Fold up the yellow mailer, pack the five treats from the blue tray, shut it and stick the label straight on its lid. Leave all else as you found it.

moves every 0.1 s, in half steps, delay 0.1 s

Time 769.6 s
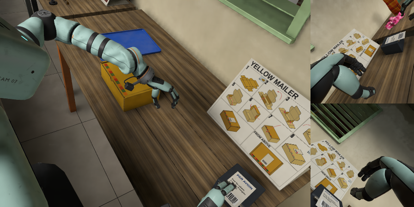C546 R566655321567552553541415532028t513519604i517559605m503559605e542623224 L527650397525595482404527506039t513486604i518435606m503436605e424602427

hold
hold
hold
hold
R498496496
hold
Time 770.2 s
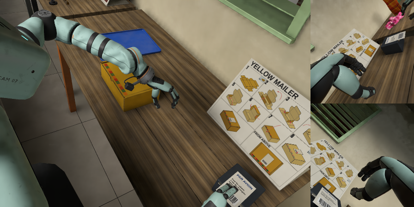C546 R567655320568552552541414531028t513519604i517559605m503559605e542623223 L527650397525595482404527506039t513486604i518435606m503436605e424602427

hold
hold
R504534506
R511570511
R515580515e500554532
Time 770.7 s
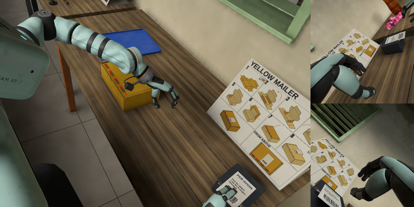C546 R568663321568552552541414531028t513519604i517560605m503559605e541628225 L527650397525595482404527506039t513486604i518435606m503436605e424602427

R515576517e500548536
R523552520e502534532
R527526522500500500500e504518530
R525510522e506508526
R519500517
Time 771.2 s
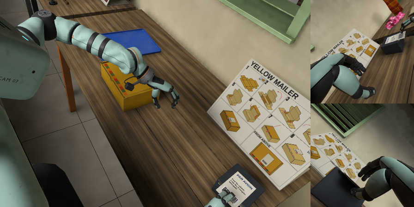C546 R575676327568551553541414531028t513519604i517560605m503559605e542636232 L527650397525595482404527506039t513486604i518435606m503436605e424602427

R509498509
hold
hold
hold
Rt500504500i500497500m500495500
hold
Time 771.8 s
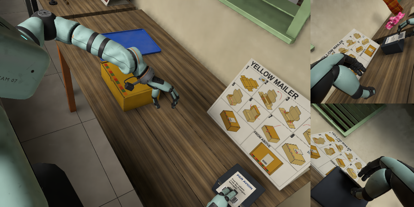C546 R577676328568551552541414531027t513520604i517559605m503559605e542636234 L527650397525595482404527506039t513486604i518435606m503436605e424602427

Rt500504500i500497500
Rt500504500i500497500m500495500
Ri500497500m500495500
Rt500503500i500497500m500495500
Rt500503500i500497500m500495500
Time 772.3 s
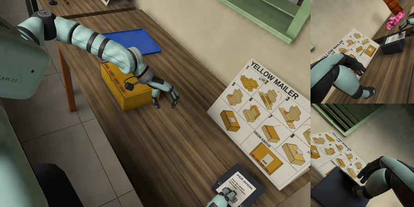C546 R577676328568551552541414531015t513525604i517555605m503551605e542636234 L527650397525595482404527506039t513486604i518435606m503436605e424602427

Rt500504500i500497500m500495500
Ri500497500m500495500
Rt500504500i500497500m500495500
Rt500504500i500497500m500495500
Rt500504500i500496500m500497500
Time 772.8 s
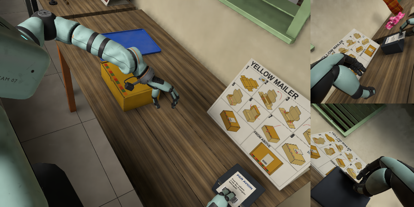C546 R577676328568551552541414531006t513529604i517550605m503544606e542636234 L527650397525595482404527506039t513486604i518435606m503436605e424602427

Rt500499500m500500499
Ri500496500m500500499
Ri500496500
Ri500496501
Rt500501500i500497500
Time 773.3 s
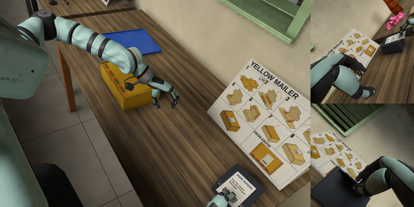C546 R577676328568551552541414531004t513528605i517545605m503545605e542636234 L527650397525595482404527506039t513486604i518435606m503436605e424602427

Rt500505499i500499499m500498499
Rt500510497i500496497m500497498
Rt501511496i500497497
R500492500t501511497i500494496m501495498
R498480498t501508498m501494498
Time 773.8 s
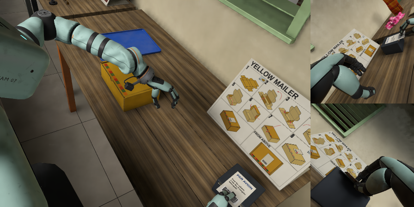C546 R577675329568551552541414531000t513533603i518544605m503544605e542636234 L527650397525595482404527506039t513486604i518435606m503436605e424602427

R498464498
R498448498
R494434498e511464489
R492428495i499495499e511458489
R490420493e507454484
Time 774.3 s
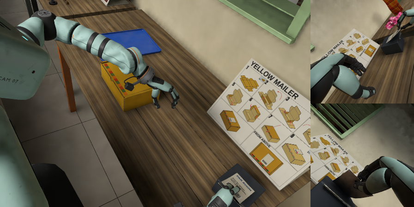C546 R576663328568552552541414531000t513533604i518543604m504542605e544630231 L527650397525595482404527506039t513486604i518435606m503436605e424602427

R485410489e503446478
R485426489
R490464493
hold
hold
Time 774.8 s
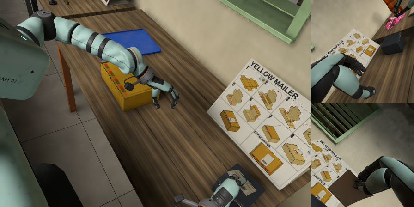C546 R574647326568552552541414531000t513533604i517542605m504542605e544619226 L527650397525595482404527506039t513486604i518435606m503436605e424602427

hold
R498496500
B500502500
B501508499
B502516497
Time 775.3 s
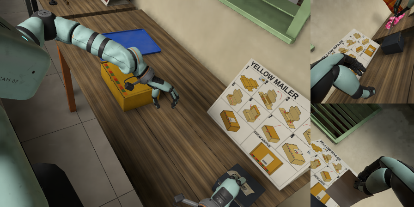C546 R573647326568551553541414531000t513533604i517542605m504542605e544619227 L527650397525595482404526506039t513486604i518435606m503436605e423602428

B503524495
B504533494
B505541493
B506547492
B507553491
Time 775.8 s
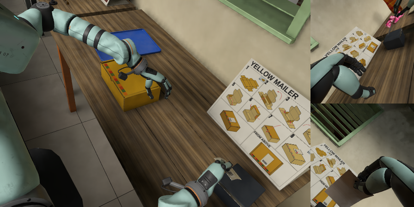C546 R564647340569551551542414530000t513533604i517542605m504542605e532619242 L519650412525595481404527509039t513486604i518435606m503436605e417602445

B507558490
B507562489
B508566489
B509567489
B509568488
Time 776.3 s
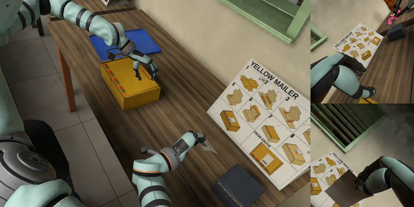C546 R550647362571551548543414529000t513533604i517542605m504542605e516619262 L508650436524595480404527512039t513486604i518435606m503436605e408602469

B509568488
B508566488
B508563489
B508560490
B507556491
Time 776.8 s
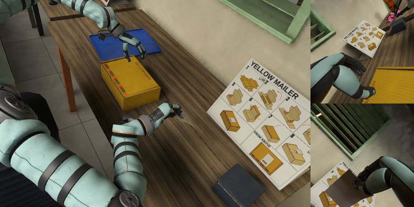C546 R533647392573551545544414527000t513533604i517542605m504542605e493619295 L495650467523595479405527517039t513486604i518435606m503436605e396602508

B506550491
B505544492
B504537494
B504529495
B503520496
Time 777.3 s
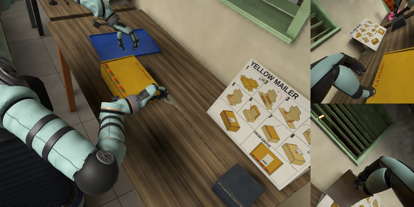C546 R524647409575551542545414526000t513533604i517542605m504542605e481619314 L488650485523595478406527519039t513486604i518435606m503436605e390602529

B501512498
hold
hold
hold
hold
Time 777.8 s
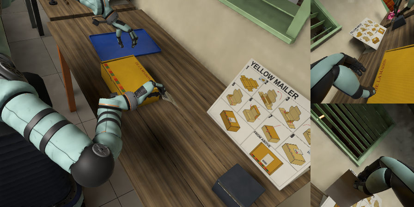C546 R523647410575551542545414525000t513533604i517542605m504542605e480619316 L487650487522595478406527520039t513486604i518435606m503436605e389602531

hold
hold
hold
hold
R475500538500498500500 L502500494504508500500
